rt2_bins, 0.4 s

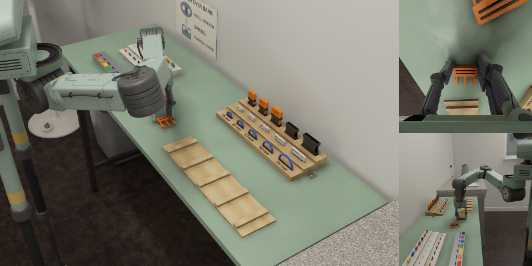R 560 57 23, 4 -17 -98, 97 23 0, 46. Base. Camera 355 -1206 901, 20 77 -60, 97 -25 0

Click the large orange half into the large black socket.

0 128 128 131 129 128 127 176 128 128 128
